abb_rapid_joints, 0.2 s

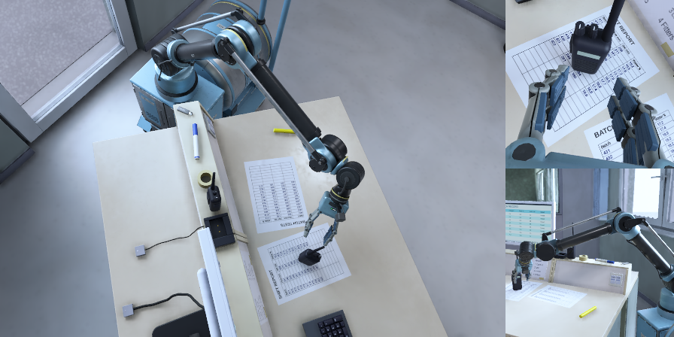R joints -79 45 109 -37 77 73, 584 877 827, 61 10 -78, 17 -99 0, 62. Camera 1008 709 1983, -40 -12 -91, -53 84 12
MoveAbsJ [-78.6,44.7,109.0,-37.3,77.1,73.2], vmax, fine, tool0;
g_MoveTo 62.3;

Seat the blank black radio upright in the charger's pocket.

MoveAbsJ [-78.4,39.0,111.4,-37.2,75.4,71.6], vmax, fine, tool0;
g_MoveTo 62.4;
